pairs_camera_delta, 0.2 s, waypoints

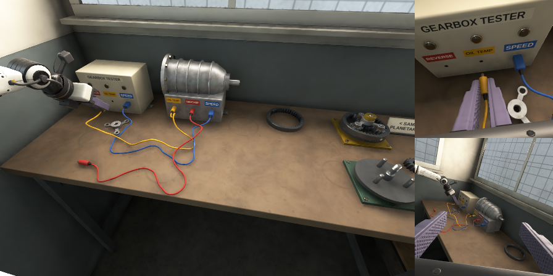R 394 34 97, -67 -44 59, 73 -55 41, 128. L -389 -117 700, 12 13 98, 98 11 -13, 13. Base. Head 18 42. Camera 1296, 0 -74 -67

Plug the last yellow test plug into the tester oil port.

R: position x=+0 y=+0 z=+0 rotation rx=+0.0 ry=+0.1 rz=+0.1 | L: position x=+3 y=-8 z=+11 grip=-13 | base forward=+0 left=+0 turn_left=+0.0 | head pan=-0.1 tilt=+0.0
